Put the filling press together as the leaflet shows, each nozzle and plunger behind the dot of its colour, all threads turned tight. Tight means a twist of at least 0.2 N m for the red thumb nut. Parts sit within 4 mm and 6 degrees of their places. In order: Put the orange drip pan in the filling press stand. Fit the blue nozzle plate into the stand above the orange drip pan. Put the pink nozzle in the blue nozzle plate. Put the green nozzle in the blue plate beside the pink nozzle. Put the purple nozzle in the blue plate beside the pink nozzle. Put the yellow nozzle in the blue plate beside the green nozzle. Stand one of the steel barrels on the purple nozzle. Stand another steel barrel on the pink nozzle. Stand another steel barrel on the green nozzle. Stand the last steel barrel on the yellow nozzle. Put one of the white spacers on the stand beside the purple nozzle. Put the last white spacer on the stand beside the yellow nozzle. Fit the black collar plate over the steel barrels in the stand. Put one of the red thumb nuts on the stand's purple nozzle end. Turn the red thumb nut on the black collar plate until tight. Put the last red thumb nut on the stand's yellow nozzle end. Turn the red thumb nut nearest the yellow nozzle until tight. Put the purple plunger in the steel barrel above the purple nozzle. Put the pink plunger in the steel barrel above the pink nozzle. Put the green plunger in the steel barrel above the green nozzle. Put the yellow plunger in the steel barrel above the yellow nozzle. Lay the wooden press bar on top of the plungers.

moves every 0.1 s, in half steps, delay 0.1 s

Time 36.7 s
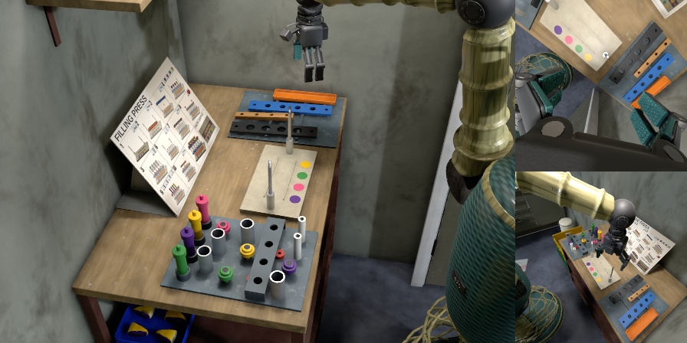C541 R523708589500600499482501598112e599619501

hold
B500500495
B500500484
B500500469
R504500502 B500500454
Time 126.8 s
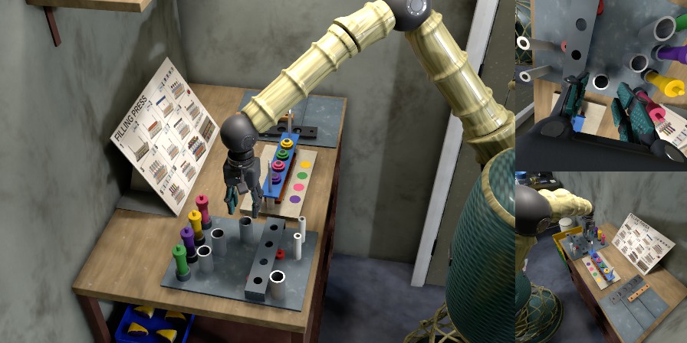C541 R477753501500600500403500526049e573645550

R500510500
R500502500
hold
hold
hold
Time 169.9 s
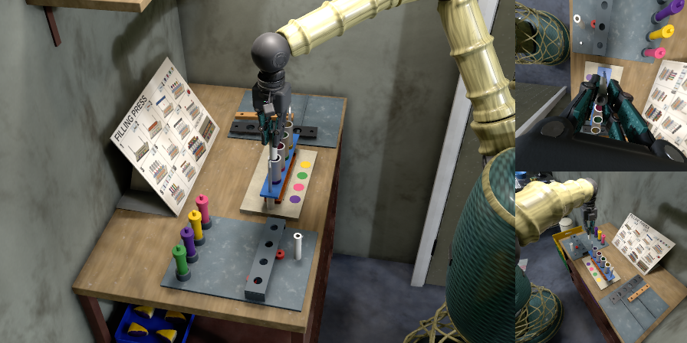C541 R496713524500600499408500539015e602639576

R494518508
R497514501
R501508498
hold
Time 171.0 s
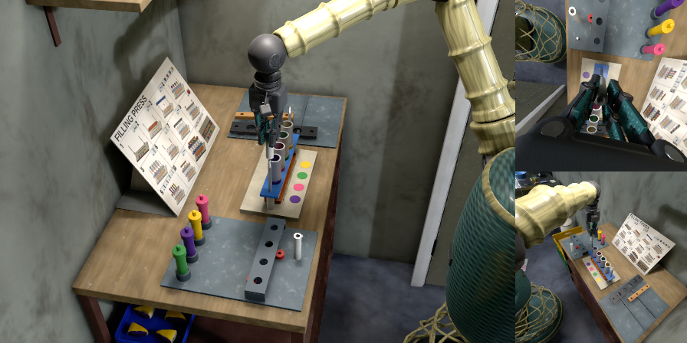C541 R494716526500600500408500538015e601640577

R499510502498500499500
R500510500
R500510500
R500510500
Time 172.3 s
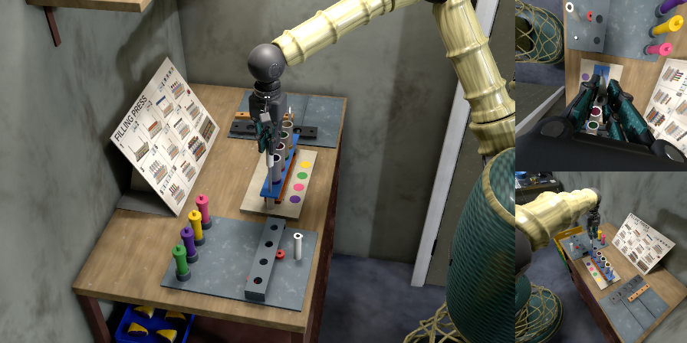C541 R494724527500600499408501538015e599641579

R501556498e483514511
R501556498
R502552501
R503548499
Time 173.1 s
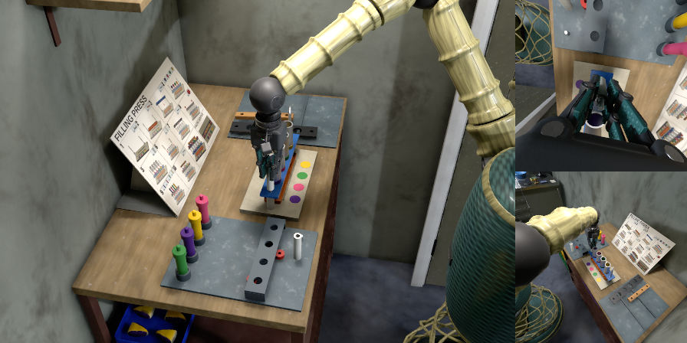C541 R494745527500600499408501538015e593646580

hold
hold
hold
R500500500500500500500
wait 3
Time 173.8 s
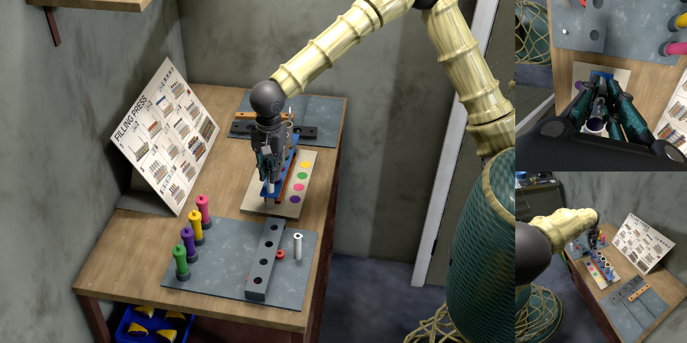C541 R494747527500600499408501538015e592646580

R500498500500500500511
hold
hold
hold
hold
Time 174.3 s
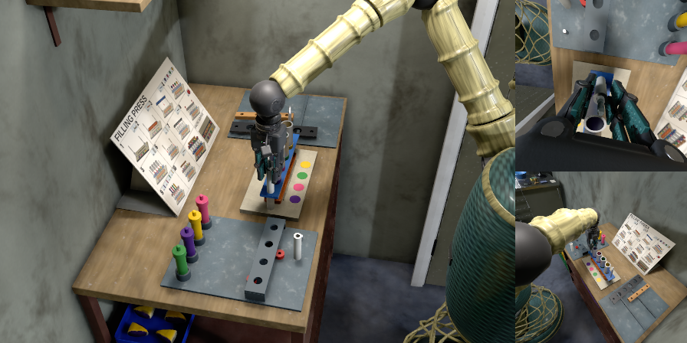C541 R494747527500600499408501538026e592646580

hold
R503474499
R503446499
R501424498
R499418497
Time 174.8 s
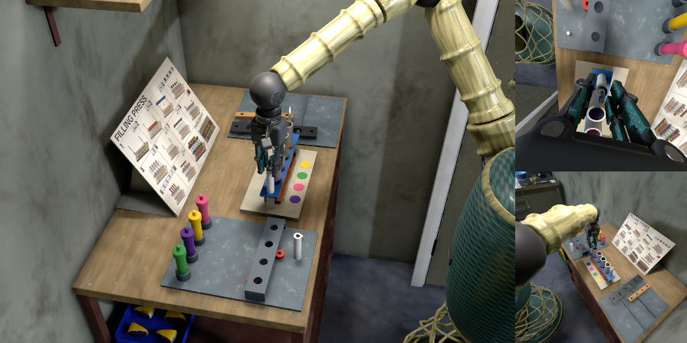C541 R494739527500600499408500538026e594644580

R504434488
R511460472e508488489
R518494449501502498500e498490478
R524524429501504498507
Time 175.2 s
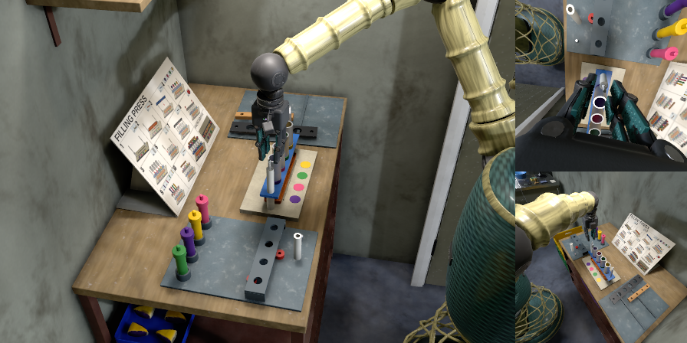C541 R496727523500600499408500538026e599641578

R529542416
R532544410500502500500
R534546411
R531546412500502500500
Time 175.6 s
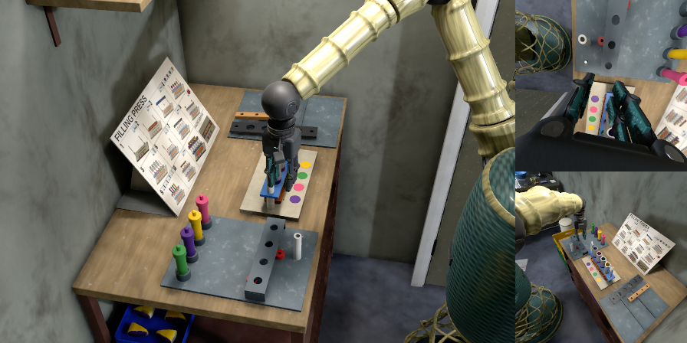C541 R502736504501600500409501540033e596638568

R531546412500504500500e478490448
R530546418e479494450
R521546443499502502500e480498462
R512546468
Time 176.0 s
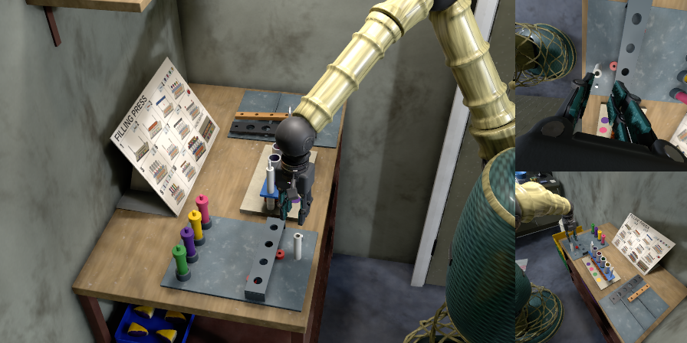C541 R508745488500600500409500542033e591635555

R506536485
R502522496
R500508500
R500502500
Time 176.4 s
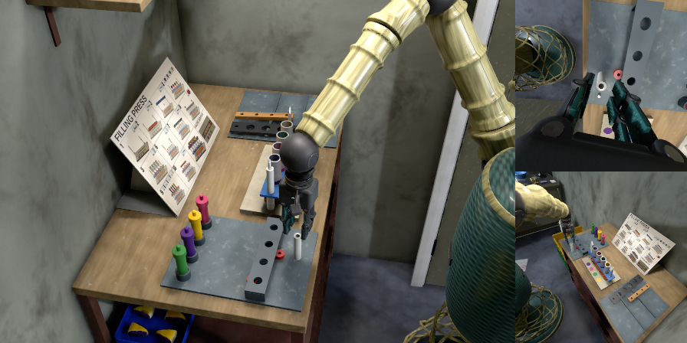C541 R510753483500600500409500543033e588636552

hold
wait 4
R500518500
R500538500
R500544500501500498500
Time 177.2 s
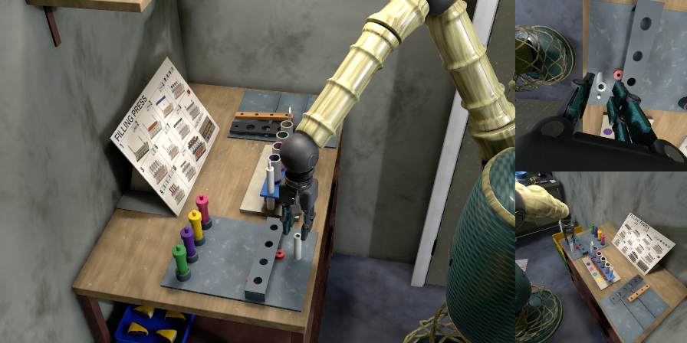C541 R510755483500600499409500542033e587636551

R500540500
R503530499
R501520498
R500512500
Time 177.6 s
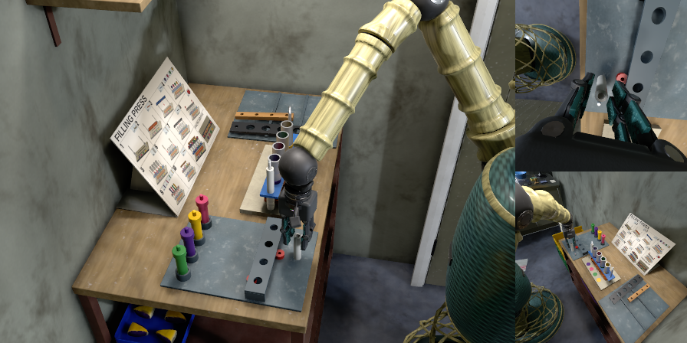C541 R510764483501600500409501542033e583638549

R500508500
R500504500
hold
R500500500500500500477
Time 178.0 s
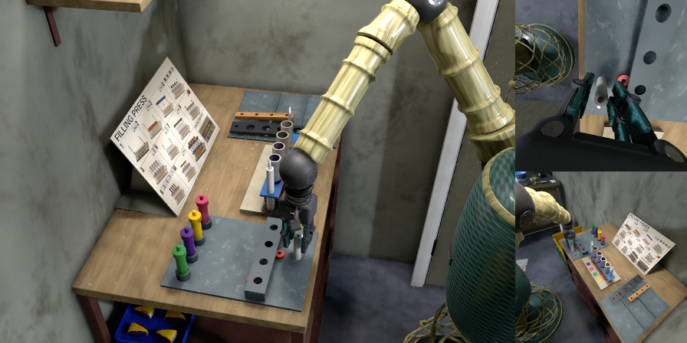C541 R510766483501600500409501542033e582639549

hold
hold
hold
hold
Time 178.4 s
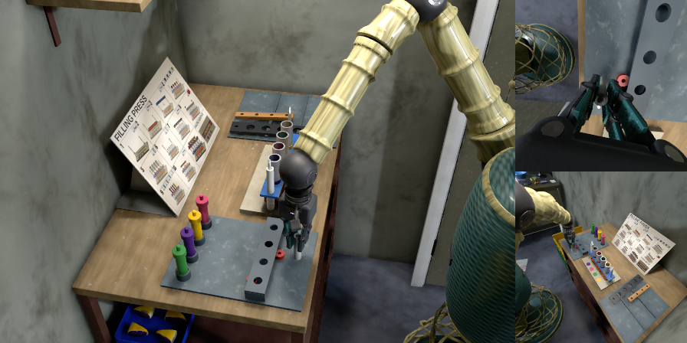C541 R510766483501600500409501542015e582639549

hold
R500474500
R501446503
R501420514e540484531
R500408530500498500500e547486543
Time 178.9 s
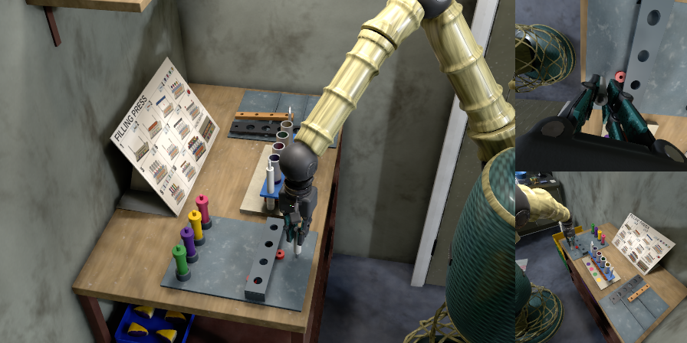C541 R510758484500600500409500543015e585637550

R499414554e550490554
R500428572500496500500e549496560
R500446589e548504567
R500460598501496498500e543510568
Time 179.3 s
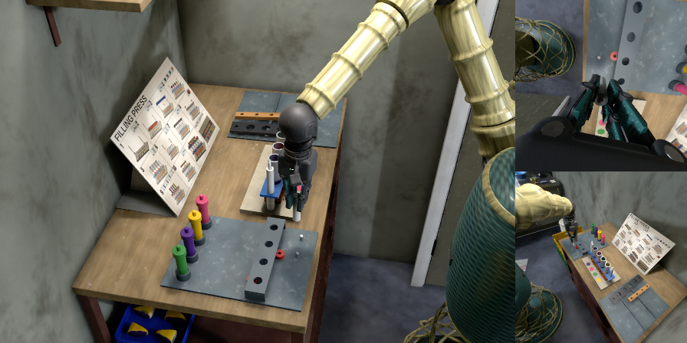C541 R510741495500600499409500541015e596635562

R501466600501494498500e541512567
R501468600503494499500e540514565
R501466600502496501500
R498466601502496501500
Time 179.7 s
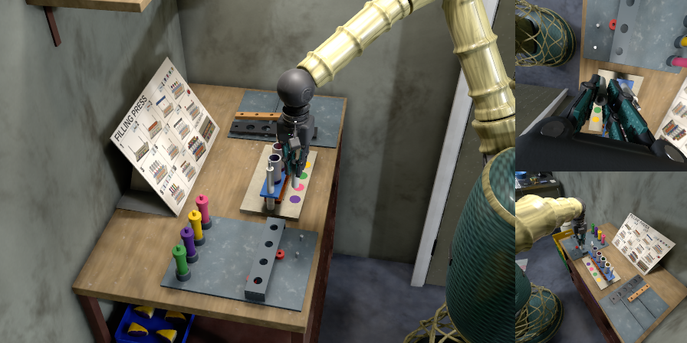C541 R510732519500600499407500537015e606638578

R500468602503496499500
R501468600503494499500
R499466599500494500500e535524553
R498466601500496500500e532526551
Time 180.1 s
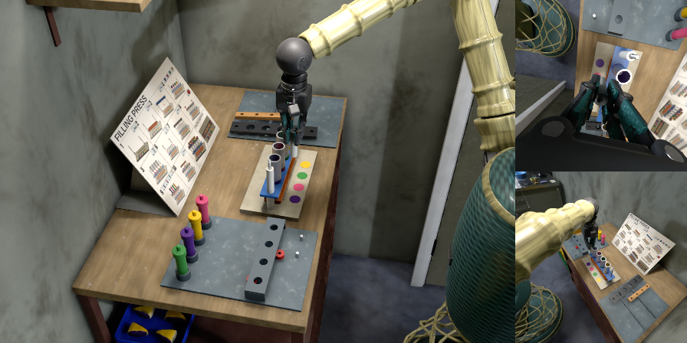C541 R510725542500600499406500533015e615642590

R499466604503496499500e531524544
R502466598503494499500e529522538
R500466598e527522535
R499468599502496501500e523522533
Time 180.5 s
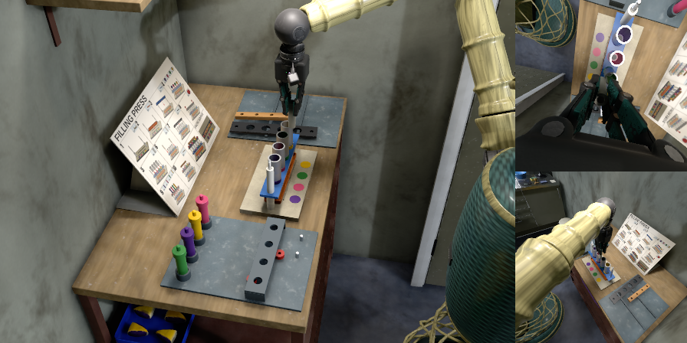C541 R510718562500600499405500530015e623648601

R499472590502494501500e519520528
R499476579e513516523
R499494556501498498500
R498514538
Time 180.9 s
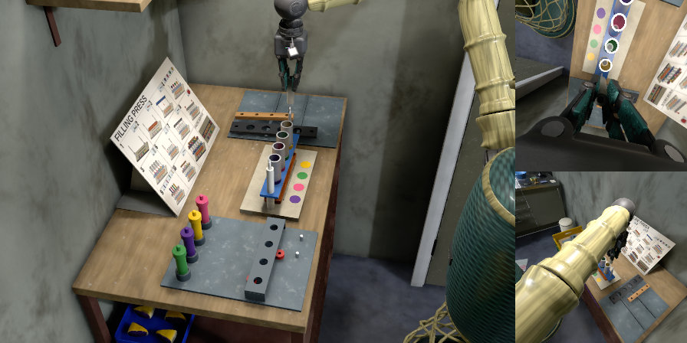C541 R510712584500600499404500527015e628652608

R499524520
R500520504502498501500
R501510498
hold
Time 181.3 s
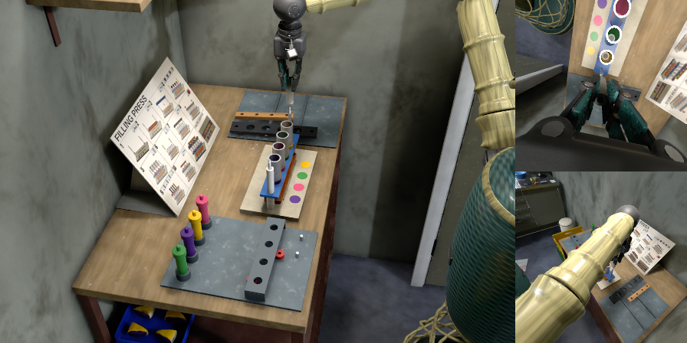C541 R510716587500600500403500526015e628655610

hold
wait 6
R499498497
hold
hold
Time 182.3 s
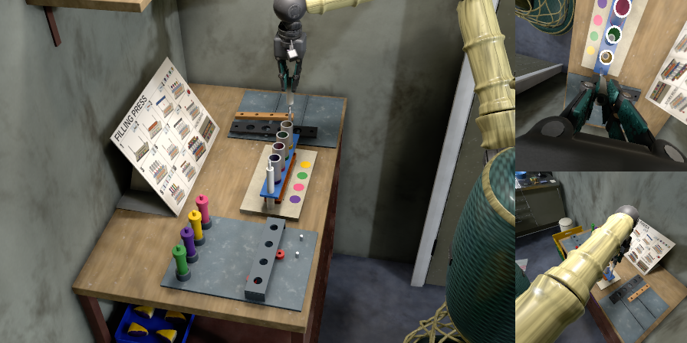C541 R510716587500600500403500526015e628655610

hold
R501502498
R499506497498500499500
R499510497
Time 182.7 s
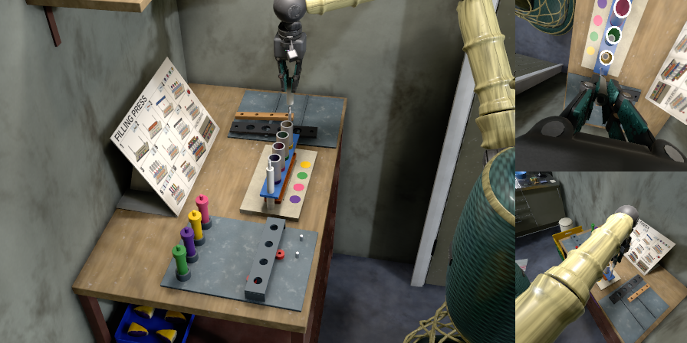C541 R510716587500600500403500526015e628654610

R500510500
R500510500
R501510498
R499508497
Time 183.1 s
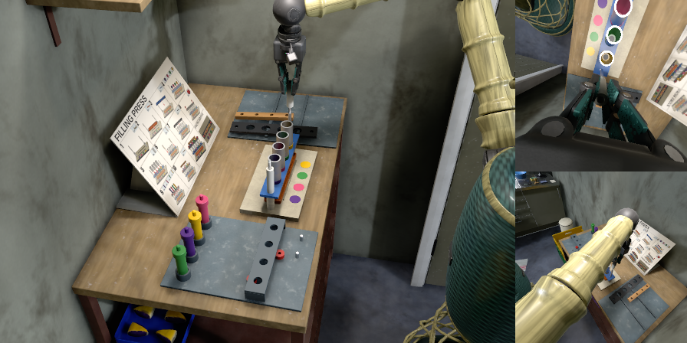C541 R510719587501600499403501526015e627655611

R500504500
R501502498
hold
hold
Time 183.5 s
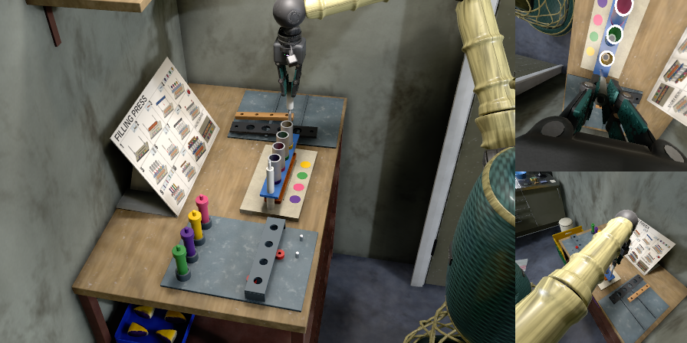C541 R510720587501600499403501526015e627656611

R500518500
R500540500
R500552500e492518514
R501554498
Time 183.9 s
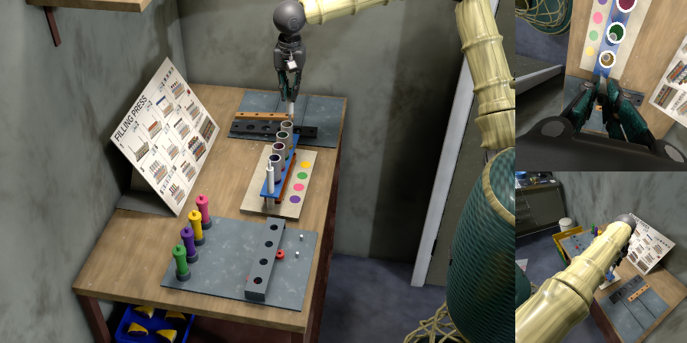C541 R510726587501600499403501526015e627656612

R501556498
R501554498
R501552498
R500548500
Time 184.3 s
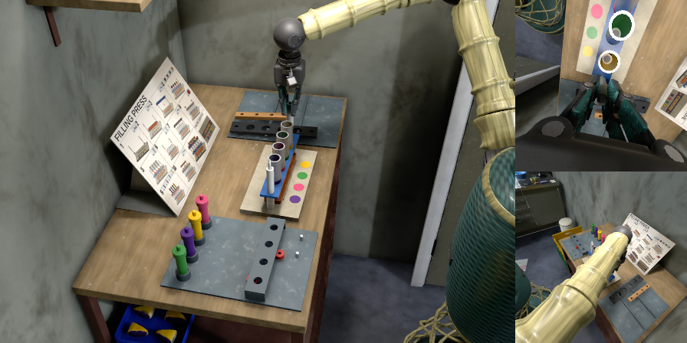C541 R510738587500600499403501526015e625660614

R500538500e492514511
R501526498e495512509
R501516498
R501510498
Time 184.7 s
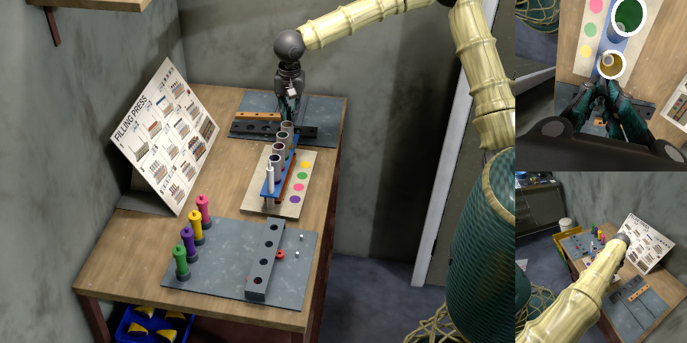C541 R510746587500600499403501526015e623662616

hold
hold
hold
R500500500500500500511
hold
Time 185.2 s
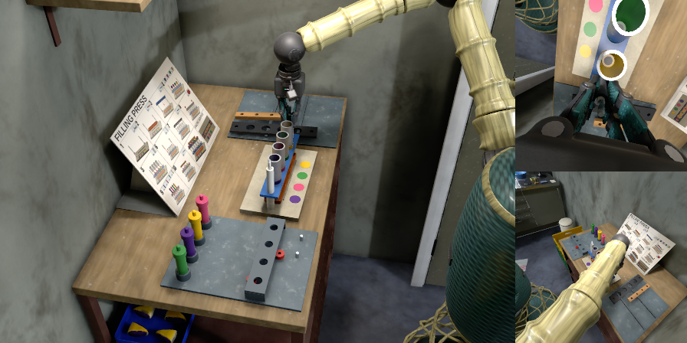C541 R510747587500600499403500526015e623663616

hold
hold
hold
hold
R501472498
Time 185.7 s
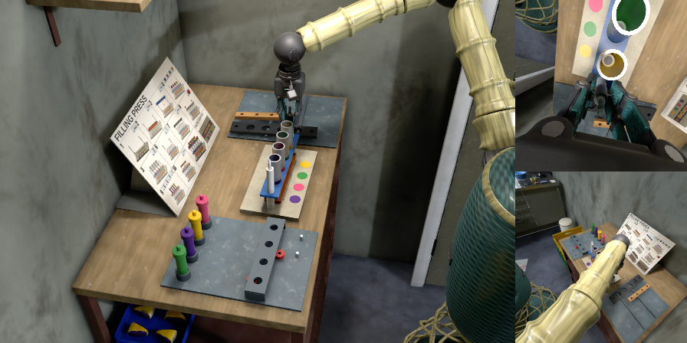C541 R510747587500600499403500526026e623663616

R501444498
R501426498500502500500
R499426497e509484487
R495442504501510498500e504488488
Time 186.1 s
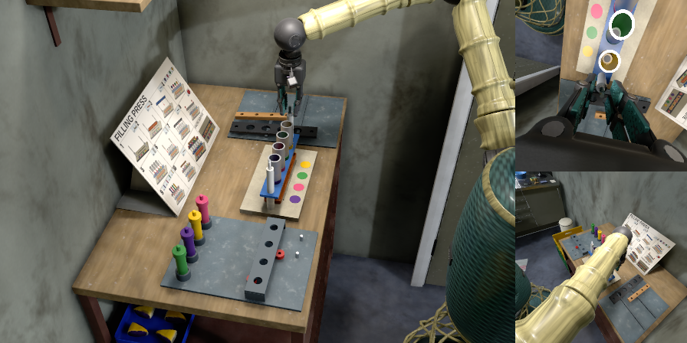C541 R510735587500600499404500527026e625660614

R493464512501518498500e501488489
R492478519500526500500
R492484523500534500500
R490486524500538500500
